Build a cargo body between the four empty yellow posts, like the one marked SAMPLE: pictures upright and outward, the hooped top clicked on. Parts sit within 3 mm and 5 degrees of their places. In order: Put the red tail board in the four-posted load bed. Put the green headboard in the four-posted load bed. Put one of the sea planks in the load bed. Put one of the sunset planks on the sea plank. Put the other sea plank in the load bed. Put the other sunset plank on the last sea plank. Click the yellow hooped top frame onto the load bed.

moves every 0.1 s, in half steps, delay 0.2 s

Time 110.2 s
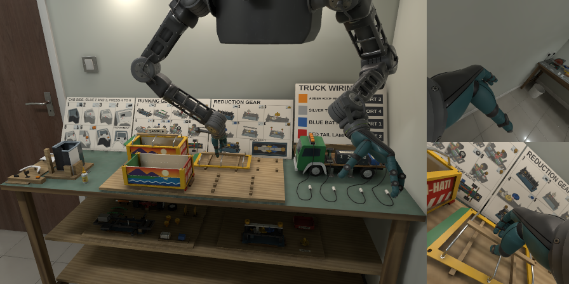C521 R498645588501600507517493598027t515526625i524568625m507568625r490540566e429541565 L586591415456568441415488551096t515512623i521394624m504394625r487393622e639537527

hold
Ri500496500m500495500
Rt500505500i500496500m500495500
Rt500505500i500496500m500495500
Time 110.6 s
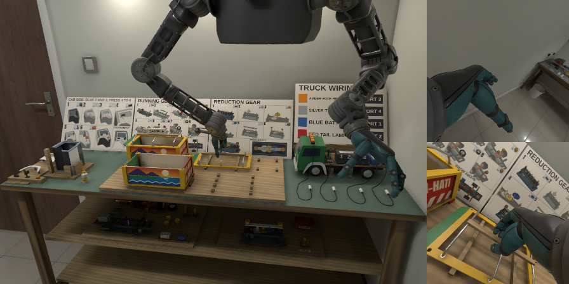C521 R498645588501600507517493598018t515531625i524565625m507563625r490540566e429541565 L586591415456568441415488551096t515512623i521394624m504394625r487393622e639537527

Rt500505500i500496500m500495500
Rt500505500i500496500m499500500
Rt500500499i500496501m500501500
Rt500502499i499500500m500498499
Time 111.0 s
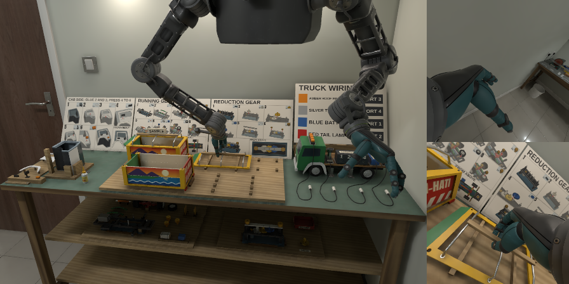C521 R498645588501600507517493598010t515535625i524560625m507559626r490540566e429541565 L586591415456568441415488551096t515512623i521394624m504394625r487393622e639537527

Rt501510497i499497498m500494498r500500499
Rt502518495i498494497m499491497r500500497
Rt502522492i498491496m499490495
Rt502520492r500500497
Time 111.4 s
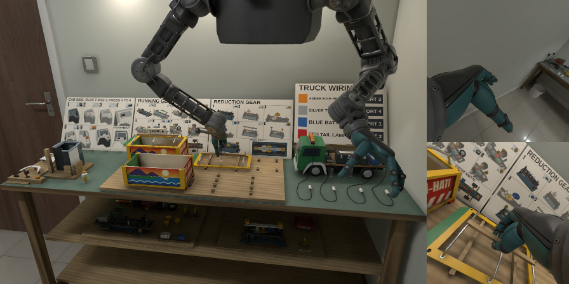C521 R497645588501600507517493598008t515536624i524559625m506559625r490540565e429541565 L586591415456568441415488551096t515512623i521394624m504394625r487393622e639537527

Rm500489495r500500497
Ri499490497
Rt502519493r500500497
hold
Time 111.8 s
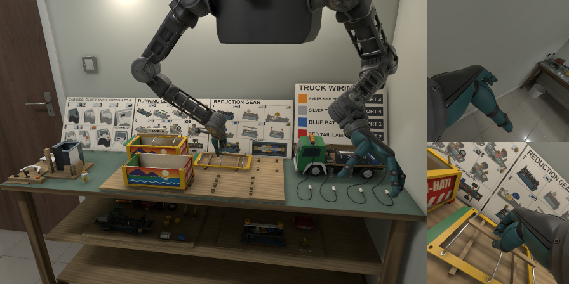C521 R498645588501600507517493598007t515537624i523559625m506559625r490540561e429541565 L586591415456568441415488551096t515512623i521394624m504394625r487393622e639537527

Rr500501497
R500484500e493492497
R500460500e482482501
R498430495r500501499e468468507
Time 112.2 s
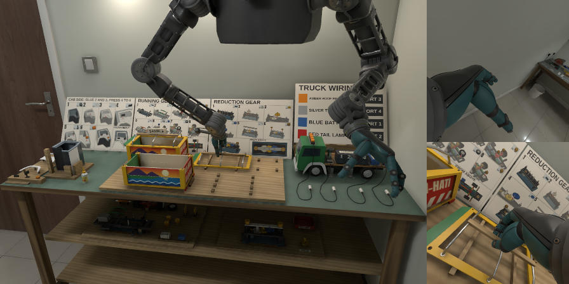C521 R498644588501600507517493598007t515537624i523559625m507559625r490541558e429541565 L586591415456568441415488551096t515512623i521394624m504394625r487393622e639536527

R495404487e459458512
R488394468e456452508
R481400445r500501499e459452499
R471414425
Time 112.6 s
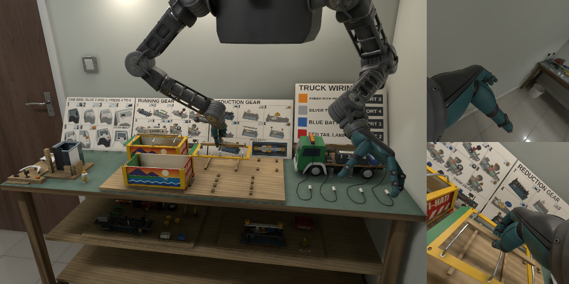C521 R497627585501600507517493598007t515537624i523559625m507559625r490542557e422533567 L586591415456567441415488551096t515512623i521394624m504394625r487393622e639536527

R458428414499498502500
R439446417
R418466425
R402484435500498500500
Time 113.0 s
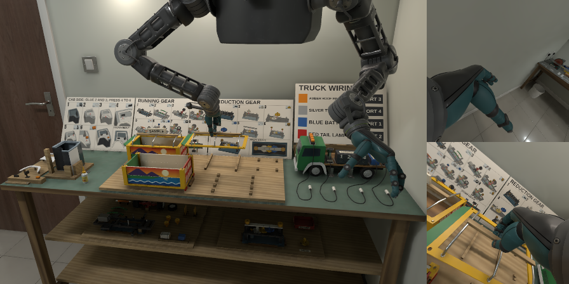C521 R488612570501600507517493598007t515537624i523559625m507558625r490543556e414523565 L586591415456567441415488551096t515512623i521394624m504394625r487393622e639536527

R393498446
R389508453
R387514459499498502500
R387516463e487460509
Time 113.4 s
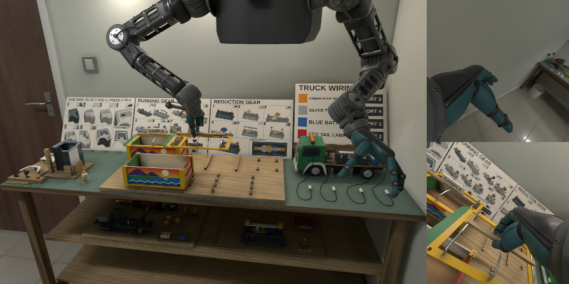C521 R468610558501600507516493598007t515537624i523559625m507558625r490543556e408511569 L586591415456568441415488551096t515512623i521394624m504394625r487393622e639536527

R386518465
R386520465
R389522468
R407526472501498503500
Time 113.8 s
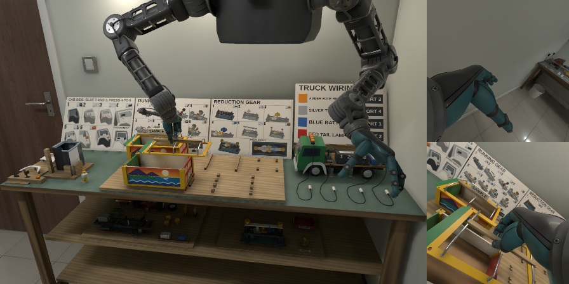C521 R444614551501600507515493599007t515537624i523559625m507558625r490543556e406504571 L586591415456568441415488551096t515512623i521394624m504394625r487393622e639536527

R432530480
R464526488
R485514495
hold
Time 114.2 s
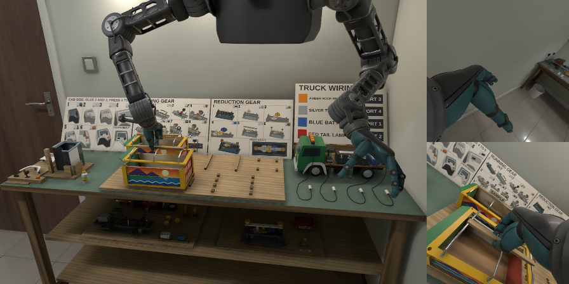C521 R430619547500600507515493599007t515537624i523559625m507558625r490543556e406505569 L586591415456568441415488551096t515512623i521394624m504394625r487393622e639536527

R500500500
hold
hold
hold
hold
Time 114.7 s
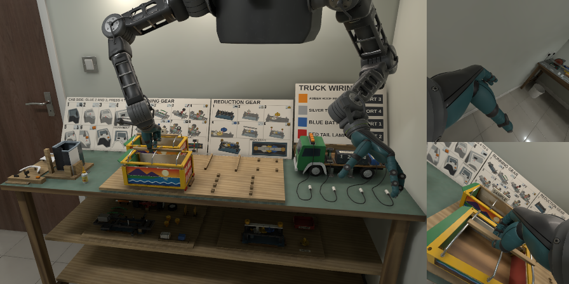C521 R429620547500600507515493599007t515537624i523559625m507558625r490543556e406505569 L586591415456568441415488551096t515512623i521394624m504394625r487393622e639536527

R500500500499502497500
R501500503
R501502503499504497500
R501502503
hold
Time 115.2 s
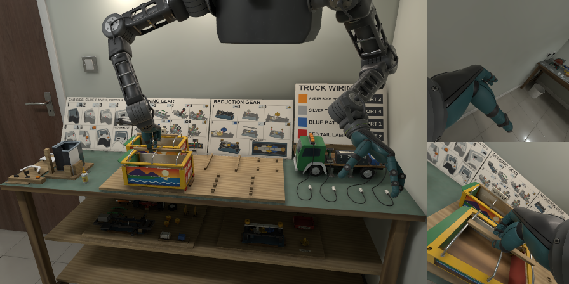C521 R429620547501600507515493599007t515537624i523559625m507558625r490543556e406505569 L586591415456568441415488551096t515512623i521394624m504394625r487393622e639536527

hold
hold
hold
hold
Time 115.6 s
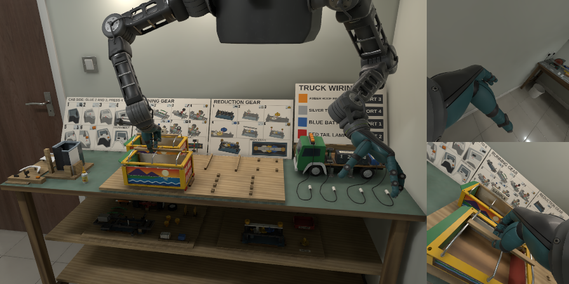C521 R430620547501600506517493598007t515537624i523559625m507558625r490543556e406505569 L586591415456568441415488551096t515512623i521394624m504394625r487393622e639536527

hold
hold
R500502500
R498504499501500498500t501519493i499492497
R498504499
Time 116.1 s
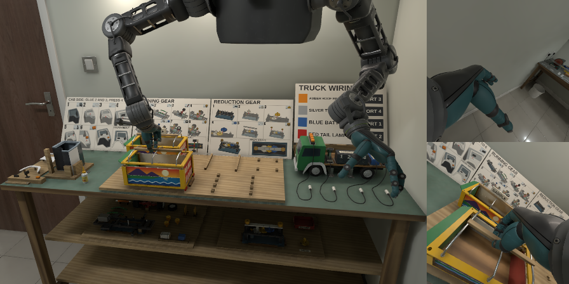C521 R430620547501600506517493598007t515537624i523559625m507558625r490543556e406505569 L586591415456568441415488551096t515512623i521394624m504394625r487393622e639536527

hold
R502504501
R502506501
R500506500
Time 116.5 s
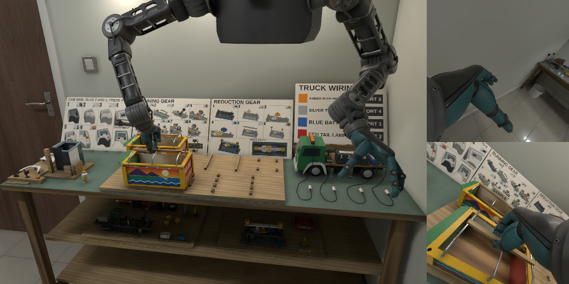C521 R429621547502600507517493598007t515537624i524559625m507558625r490543556e406506569 L586591415456568441415488551096t515512623i521394624m504394625r487393622e639536527

R499506502
R500506500
R501504498
R499504497
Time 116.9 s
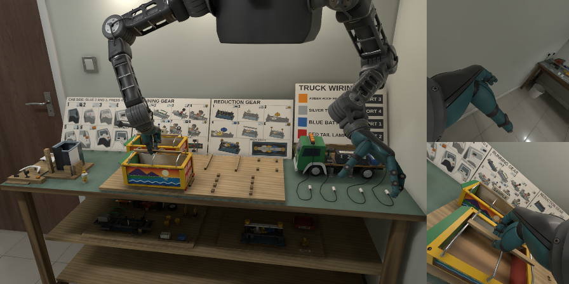C521 R429622547502600507517493598007t515537624i524559625m507558625r490543556e407506568 L586591415456568441415488551096t515512623i521394624m504394625r487393622e639536527

R500506500
hold
hold
hold
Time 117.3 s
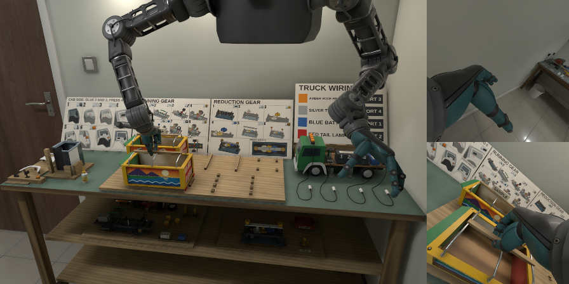C521 R429623547502600507517493598007t515537624i524559625m507558625r490543556e407507568 L586591415456568441415488551096t515512623i521394624m504394625r487393622e639536527

Rt503530486i497486494m498484492r500500501
R500504500t505541476i496479490m498478487
R500510500t505542475m498477487
R500514500t506542475r500500499
R500518500
R500522500
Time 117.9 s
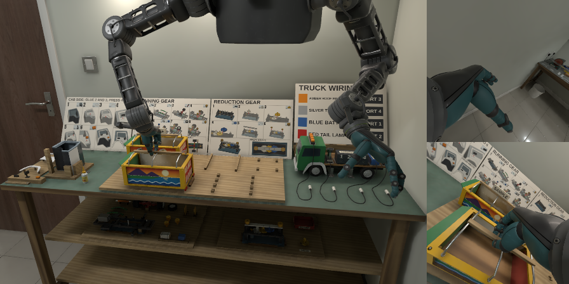C521 R429623547502600507517493598005t515538624i525558625m506558625r490543557e407507567 L586591415456568441415488551096t515512623i521394624m504394625r487393622e639536527

Rt507542474m498478488
R500518500
R500508500
R498500499
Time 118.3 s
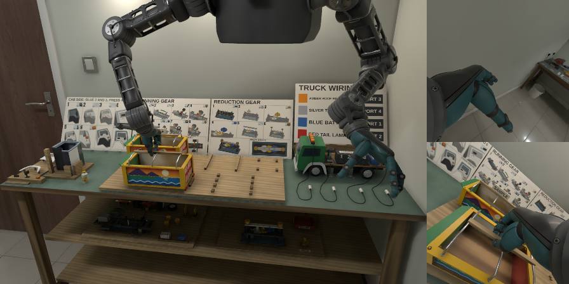C521 R429624547502600507517492598005t515538624i525559625m507558625r490543556e407508567 L586591415456567441415488551096t515512623i521394624m504394625r487393622e639536527

R498494499
R498490499
hold
hold
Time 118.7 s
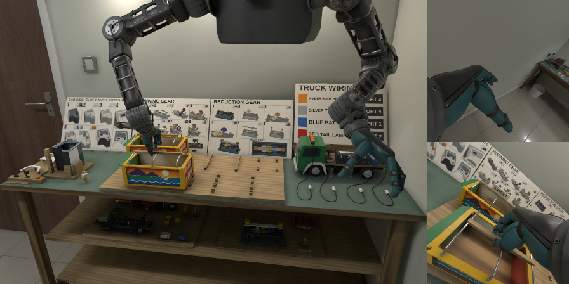C521 R430623547502600507517493598005t516538624i526558625m508558625r490543556e407507568 L586591415456568441415488551096t515512623i521394624m504394625r487393622e639537527

hold
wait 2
R498498499
R498502499t504534483i495484494m497483491
Rt501512495i498495498m499494497
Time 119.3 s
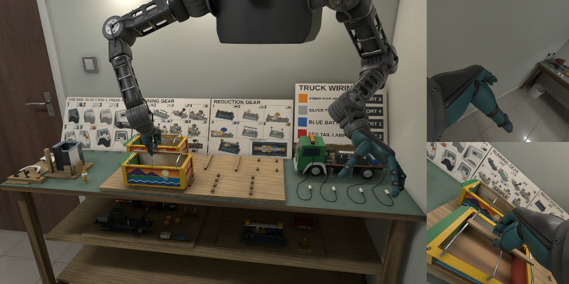C521 R430623547502600507517493598005t516538624i526559625m508558625r490543556e407507568 L586591415456568441415488551096t515512623i521394624m504394625r487393622e639536527

Rt500499500i501501500m501501500
Rt501497500i502503500m503503500
Rt501495500i501505500m501505500
Rt500487500i500511500m501510500r500498504
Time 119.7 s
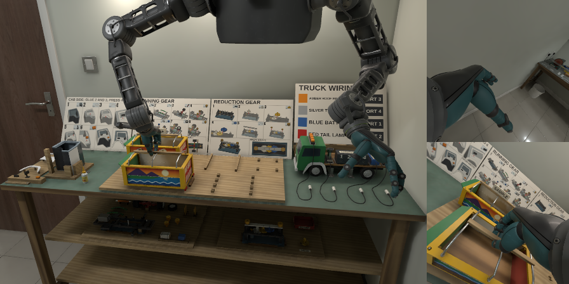C521 R429623547502600507516493598010t516536624i526561625m507561626r490543556e407507568 L586591415456568441415488551096t515512623i521394624m504394625r487393622e639536527

Rt499490500i499509500m500507500r500499505
Ri498503500r500499505
Rt499499500r500499506
Rr500499505
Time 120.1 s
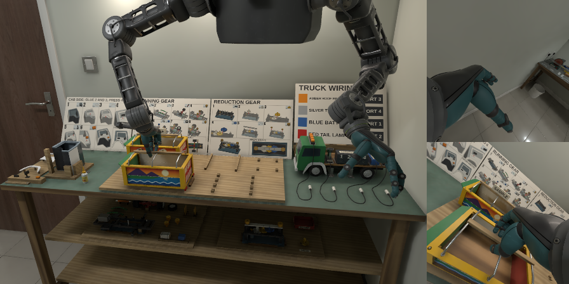C521 R429623547502600507516493598030t515525624i525570625m507569626r490542560e407507568 L586591415456568441415488551096t515512623i521394624m504394625r487393622e639536527

R499496502r500499504
R500478500
R500454500
R500430496499500497500
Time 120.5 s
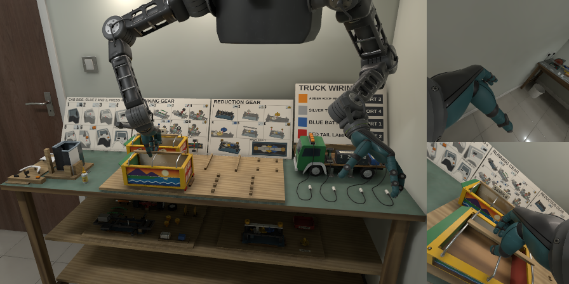C521 R429622547502600507517493598029t515525624i524568625m507569626r490540566e407506569 L586591415456568441415488551096t515512623i521394624m504394625r487393622e639536527

R499420488499500493500
R499424473498500481500
R501436461496500471500
R500448453495500467500
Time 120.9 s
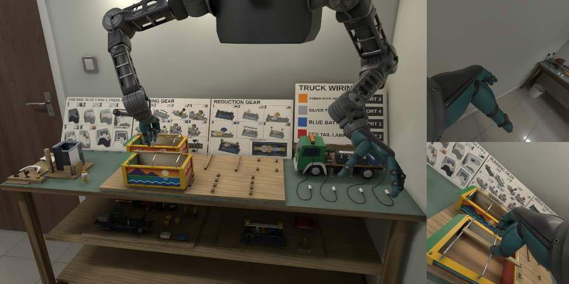C521 R430607545508600506516493598029t515525624i524568625m507569626r490540566e406498576 L586591415456568441415488551096t515512623i521394624m504394625r487393622e639536527

R500454453495500467500
R500456452495500467500
R501458454495500469500
R500466462497500474500
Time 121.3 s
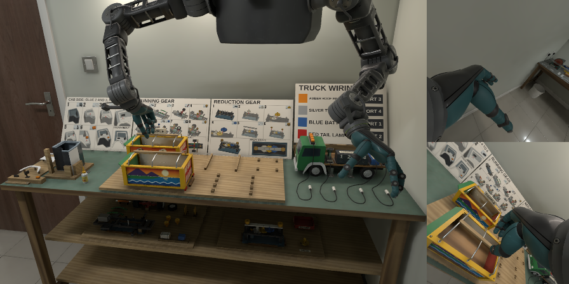C521 R431597535530595502515493599029t515525624i524568625m507569626r490540566e405495576 L586591415456568441415488551096t515512623i521394624m504394625r487393622e639536527

R499476473497500479500
R500486485
hold
hold
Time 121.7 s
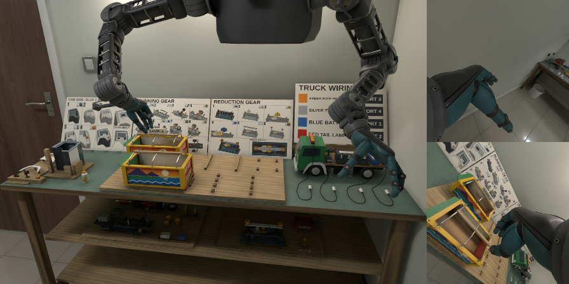C521 R431591529544590500514494599029t515525624i524568625m507569626r490540566e405495574 L586591415456568441415488551096t515512623i521394624m504394625r487393622e639536527

hold
hold
hold
hold
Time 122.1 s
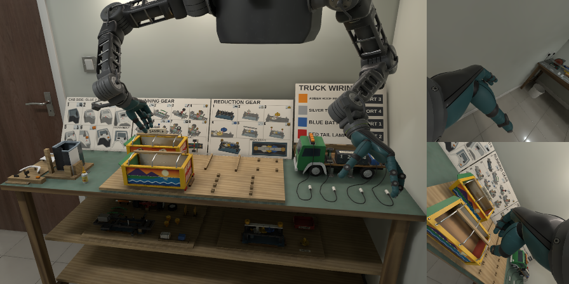C521 R431591529544590500514494599029t515525624i524568625m507569626r490540566e405495574 L586591415456568441415488551096t515512623i521394624m504394625r487393622e639536527

hold
hold
hold
hold
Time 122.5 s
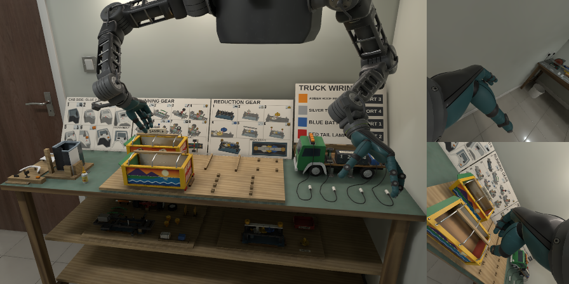C521 R431591529544590500514494599029t515525624i524568625m507569626r490540566e405495574 L586591415456568441415488551096t515512623i521394624m504394625r487393622e639536527

done
